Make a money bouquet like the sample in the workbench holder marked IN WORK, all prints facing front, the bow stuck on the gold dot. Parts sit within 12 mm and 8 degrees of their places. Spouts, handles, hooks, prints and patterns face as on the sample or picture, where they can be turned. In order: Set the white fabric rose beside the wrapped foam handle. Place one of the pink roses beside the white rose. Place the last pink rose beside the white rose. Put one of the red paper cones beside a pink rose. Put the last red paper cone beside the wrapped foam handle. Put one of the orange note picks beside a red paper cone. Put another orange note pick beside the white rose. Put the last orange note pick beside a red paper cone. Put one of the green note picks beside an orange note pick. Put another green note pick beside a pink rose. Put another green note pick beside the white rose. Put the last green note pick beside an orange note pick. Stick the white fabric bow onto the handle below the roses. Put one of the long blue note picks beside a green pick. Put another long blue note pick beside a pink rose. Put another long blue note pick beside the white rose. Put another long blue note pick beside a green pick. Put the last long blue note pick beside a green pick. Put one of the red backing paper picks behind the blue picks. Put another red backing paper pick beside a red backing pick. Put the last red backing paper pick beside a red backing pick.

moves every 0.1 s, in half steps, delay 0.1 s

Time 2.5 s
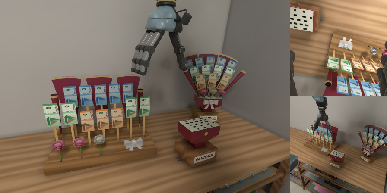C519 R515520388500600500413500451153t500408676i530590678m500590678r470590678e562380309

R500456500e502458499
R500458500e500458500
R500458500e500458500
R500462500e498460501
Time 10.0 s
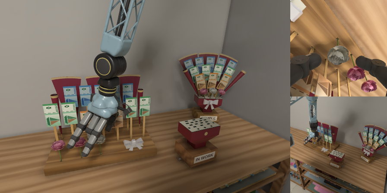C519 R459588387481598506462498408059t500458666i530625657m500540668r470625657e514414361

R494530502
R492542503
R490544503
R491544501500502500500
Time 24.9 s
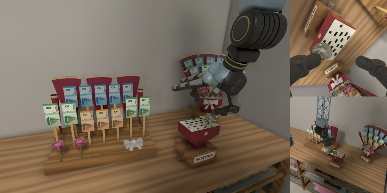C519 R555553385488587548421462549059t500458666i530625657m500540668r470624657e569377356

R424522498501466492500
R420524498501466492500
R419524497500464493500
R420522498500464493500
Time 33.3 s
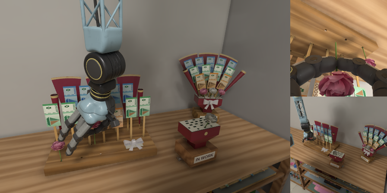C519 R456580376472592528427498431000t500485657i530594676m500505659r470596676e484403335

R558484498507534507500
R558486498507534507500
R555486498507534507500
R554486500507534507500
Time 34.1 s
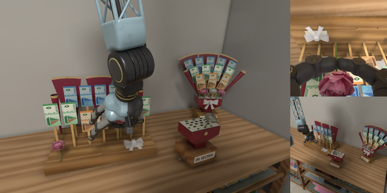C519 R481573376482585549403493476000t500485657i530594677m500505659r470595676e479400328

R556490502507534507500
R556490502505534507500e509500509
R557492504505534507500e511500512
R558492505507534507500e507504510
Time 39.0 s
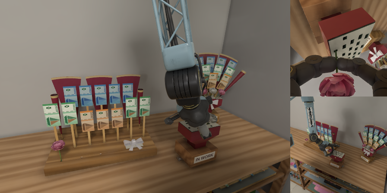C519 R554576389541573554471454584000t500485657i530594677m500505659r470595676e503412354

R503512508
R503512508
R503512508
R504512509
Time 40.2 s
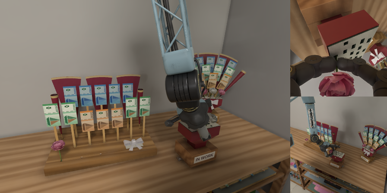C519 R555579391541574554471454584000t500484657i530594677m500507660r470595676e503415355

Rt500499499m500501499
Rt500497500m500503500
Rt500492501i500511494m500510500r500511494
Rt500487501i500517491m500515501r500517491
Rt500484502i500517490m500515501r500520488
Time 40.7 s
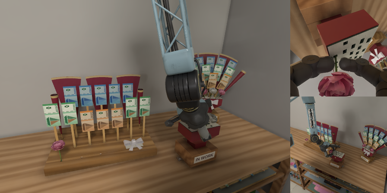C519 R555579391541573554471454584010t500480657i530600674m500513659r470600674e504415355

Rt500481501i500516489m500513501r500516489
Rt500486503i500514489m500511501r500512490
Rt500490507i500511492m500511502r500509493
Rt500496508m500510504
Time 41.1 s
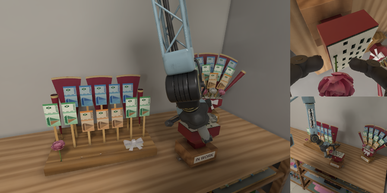C519 R555579391541573554471454584045t500461659i530620661m500530660r470620661e504415355

Rt500499505
Rt500502500i500501499r500501499
Rt500502497m500501501
hold
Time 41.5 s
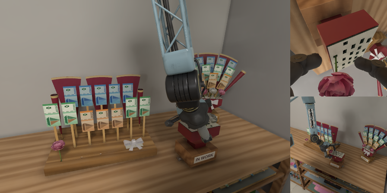C519 R555579391541573554471454584055t500459665i530624657m500538664r470624657e504415355

Rt500501498
R499498498t500498502m500501503
R497492495t500498504m500502504e502492499
R492482489t500498503e501480494
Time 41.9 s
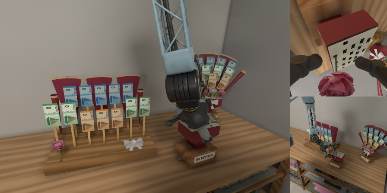C519 R555579391541573554471454584056t500459664i530625657m500539666r470625657e503415355

R485462476
R476446463
R457440457497494500500
R440448457493486497500
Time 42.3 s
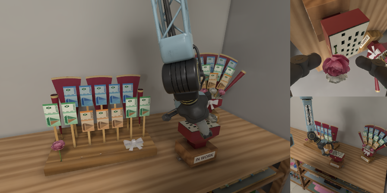C519 R552572386541574554471454584059t500458666i530625657m500540668r470625657e502407351

R423470469489476498500
R412494480486470498500
R409510486483468497500
R407514490483468497500e472490471
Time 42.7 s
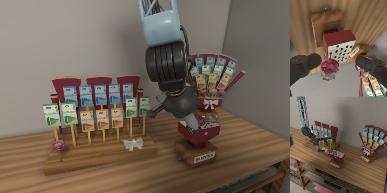C519 R533565379531578554454462580059t500458666i530625657m500540668r470625657e494397341

R407514490484468499500
R407514490484468499500
R407514490484468499500
R407514490484468499500
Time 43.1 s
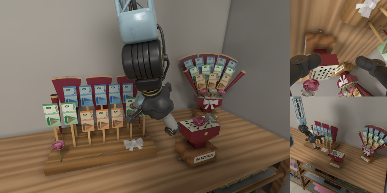C519 R512568376520584551435473571059t500458666i530625657m500540668r470625657e487396334

R408514492483468500500
R408514492483468500500
R408512492484468499500e478500476
R407512490484468499500e478504476
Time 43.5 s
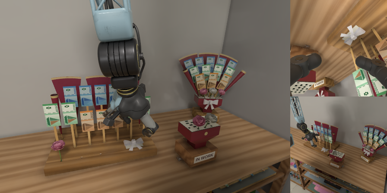C519 R491572374510589544419482555059t500458666i530625657m500540669r470625657e481395327

R405514492484468499500e477506475
R408514492484468499500
R408514492483468500500
R407514493483468500500
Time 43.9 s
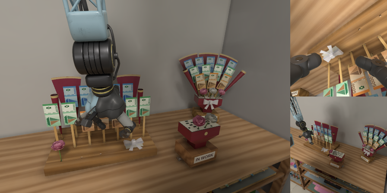C519 R471575372502594534407489535059t500458666i530625657m500540669r470625657e474397320

R407514493484468499500
R407514490484468499500
R407514490484468499500
R408514495483468500500
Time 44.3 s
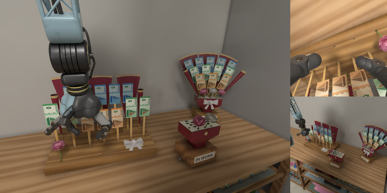C519 R450578369497597522401494513059t500458666i530625657m500540669r470625657e468402314

R406516499483468500500
R409520504484468499500
R416524516486472500500e489558515
R429528531488476501500e495564523
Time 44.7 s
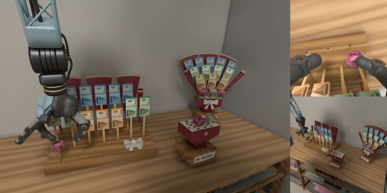C519 R429582369495599509401496489059t500458666i530625657m500540669r470625657e465411314

R454526538491484501500
R477520534496492501500
R492510520
hold
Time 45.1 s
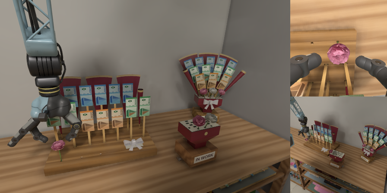C519 R420587376495600503402496478059t500458666i530625657m500540669r470625657e464424319

hold
hold
R500518500
R497536500
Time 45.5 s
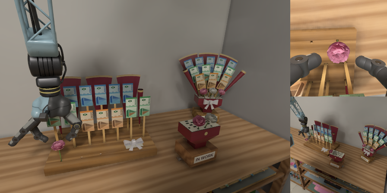C519 R420588376494600503402495479059t500458666i530625657m500540669r470625657e464424320

R498546501
R497544502
R500546500498498501500
R498544501t500502497m500498497
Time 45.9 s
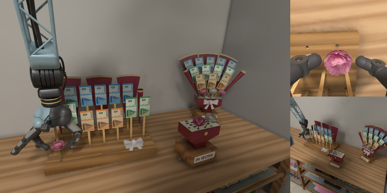C519 R420598376494600503402495479059t500458666i530625657m500540669r470625657e464433321

R500540503t500506492m500495493
R498534501t500505492m500495492
R497518500m500496495
R502506499m500496498
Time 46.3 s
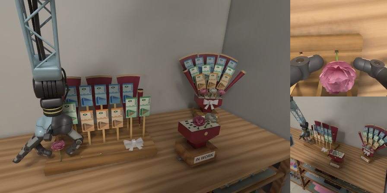C519 R419606377494600502403495478048t500464659i530625657m500534661r470625657e464441323

Rm500496500
Rt500501501m500495500
R500500500t500503502m500495500
Rm500495500
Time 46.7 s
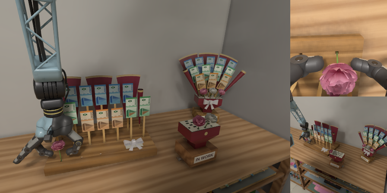C519 R419606377494600502403495478042t500464657i530625657m500530660r470625657e464442323

Rm500495500
Rt500505500m500495500
Rt500506500m500495500
Rm500495500
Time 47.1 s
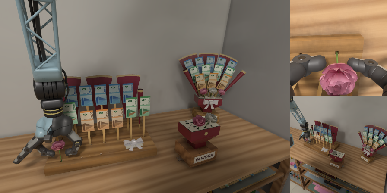C519 R419606377494600502403495478032t500468658i530625657m500524660r470625657e464442323

Rt500505500m500495500
Rt500504500m500495500
Rt500504500m500495500
Rt500505499m500495500
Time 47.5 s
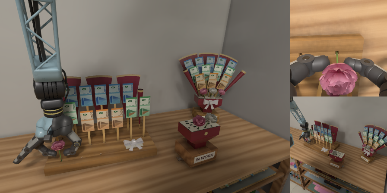C519 R419606377494600502403495478021t500474659i530625657m500518660r470625657e464442323

Rt500505499m500495500
Rt500505499m500495500
Rt500505500m500495500
Rt500505500m500495500
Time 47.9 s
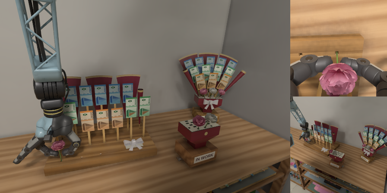C519 R419606377494600502403495478010t500479658i530625657m500512660r470625657e464442323

Rt500505500m500496500
Rt500505500
Rt500505500
Rt500501498m500497498
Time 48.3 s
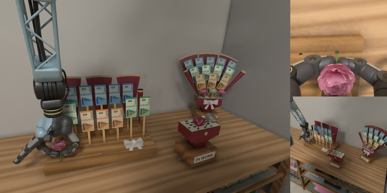C519 R419606377494600502403495478001t500484659i530625657m500508661r470625657e464442323

Rt500504496i500495505m500490494r500495505
Rt500508494i500493506m500484490r500493506
Rt500509495i500493506m500484490r500493506
Rt500510495i500492506r500492506
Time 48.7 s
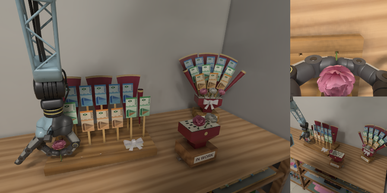C519 R419606377494600502403495478000t500485657i530620661m500505659r470620661e464442323

R500496500i500492506m500485491r500492506
R500476500i500492506r500492506
R500456500i500492505m500484490r500492505
R502446499i500492505r500492505e497452490
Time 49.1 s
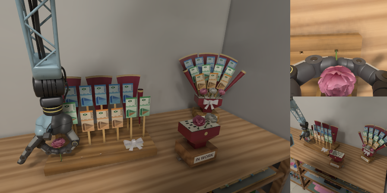C519 R419603377494600502403494478000t500486657i530611668m500506659r470611668e464440323

R502450499i500493504r500493504e496458488
R500470500i500493504r500493504
R501490502
hold
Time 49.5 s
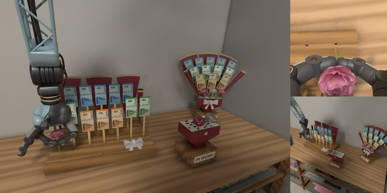C519 R419594376494600502403494478000t500486657i530602673m500506659r470602673e464431321

Ri500497501r500497501
R503498500500502500500
R515488504500504503500i500497501r500498501
R535476507500506503500i500496501r500497501
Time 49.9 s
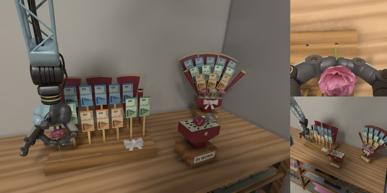C519 R420594376494600502402494479000t500486657i530598675m500506659r470598675e464431321

R565464512499510506500
R588460513497514510500
R602460518497516510500
R604464519497516510500
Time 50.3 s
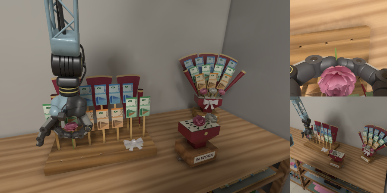C519 R435586379489599502401489488000t500486657i530594676m500506659r470595676e473419330

R600466517497516510500e595440567
R596468517496516508500e596450562
R593470517496514508500e598458558
R590472516496514508500
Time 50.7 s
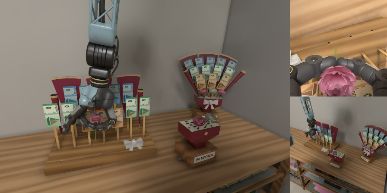C519 R454580383483598503401483498000t500486657i530594676m500506659r470595676e494405345

R588474516497514507500
R588474516497514507500
R588474516497514510500
R588474516497512510500
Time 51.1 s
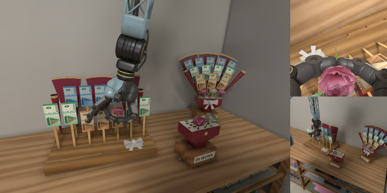C519 R476573387477597504403477510000t500486657i530594676m500506659r470595676e517398356

R588474516499512508500
R587474514497514507500
R588476513496514508500
R590476516497514510500
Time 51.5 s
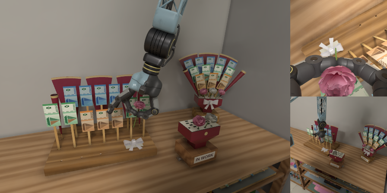C519 R495567390471596505406471520000t500486657i530594676m500506659r470595676e545393363

R592474518499514508500
R590474516499514508500
R591476514497514510500
R597478515497516510500
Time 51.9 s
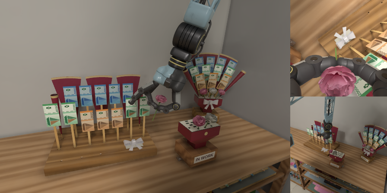C519 R515562394466594507411466531000t500486657i530594676m500506659r470595676e572390364

R602476515497516510500
R604476514498516511500e617494471
R607478515498518511500e615498465
R608482516498520511500e611502460
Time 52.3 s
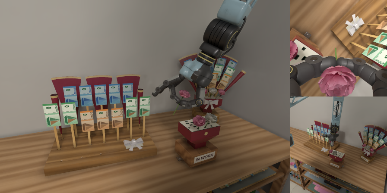C519 R537556398460591510419460542000t500486657i530594676m500506659r470595676e598388359

R610486512497520512500
R610490510497520512500
R610500505497520512500t500509495r500499500
R607512502497520512500t500505498i500500501m500489494r500499501
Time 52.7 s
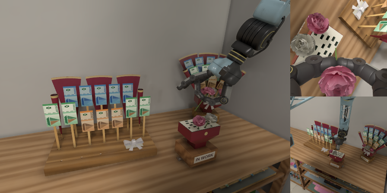C519 R561554400454588515430454554000t500486657i530594676m500506659r470595676e621389349

R589534493498520511500t500503499m500493496
R564554483500518510500
R531556478499512508500t500504498
R508546480500506503500
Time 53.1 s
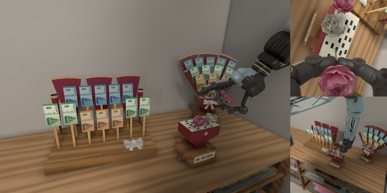C519 R577560399450584520441450563000t500485658i530594677m500506660r470594677e642399341

R496528488500504500500i500500499m500492495r500500499
Rt500505497m500491494
hold
Ri500501500
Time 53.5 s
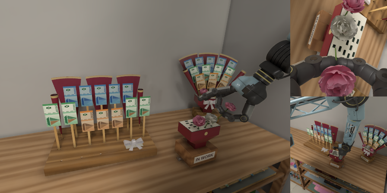C519 R578567396449584521444449566000t500485658i530594676m500506660r470594676e649407339

Rm500491495
R497504500
R497508500
R496510501
R496510501
